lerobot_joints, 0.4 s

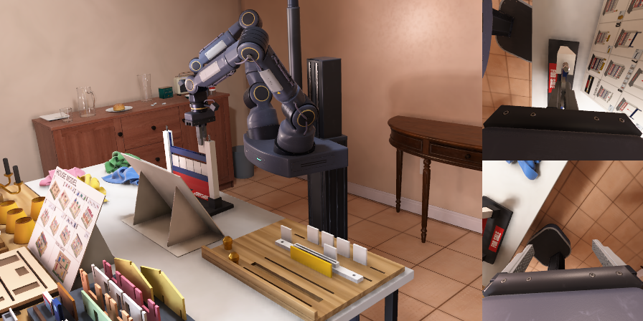R joints 4 -6 -30 120 -24 56 10, 269 -412 297, 0 0 -100, -52 -85 0, 110. L joints -3 37 36 106 138 -64 173, 398 37 274, 0 0 -100, 93 36 0, 5. Torso joints 586. Base. Camera 865 1778 737, -32 -90 -29, -93 35 -7
{"right_j1.pos": 3.5, "right_j2.pos": -5.7, "right_j3.pos": -29.7, "right_j4.pos": 119.5, "right_j5.pos": -23.6, "right_j6.pos": 56.2, "right_j7.pos": 9.9, "right_grip.pos": 100, "left_j1.pos": -3.0, "left_j2.pos": 36.8, "left_j3.pos": 36.2, "left_j4.pos": 105.8, "left_j5.pos": 137.9, "left_j6.pos": -63.6, "left_j7.pos": 172.7, "left_grip.pos": 5, "t1.pos": 586.3, "forward.pos": 0.0, "left.pos": 0.0, "turn_left.pos": 0.0}

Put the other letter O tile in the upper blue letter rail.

{"right_j1.pos": 3.5, "right_j2.pos": -5.7, "right_j3.pos": -29.8, "right_j4.pos": 119.5, "right_j5.pos": -23.6, "right_j6.pos": 56.2, "right_j7.pos": 9.9, "right_grip.pos": 100, "left_j1.pos": -2.4, "left_j2.pos": 36.8, "left_j3.pos": 35.9, "left_j4.pos": 106.8, "left_j5.pos": 137.4, "left_j6.pos": -62.7, "left_j7.pos": 172.3, "left_grip.pos": 0, "t1.pos": 586.3, "forward.pos": 0.1, "left.pos": 0.1, "turn_left.pos": 0.0}
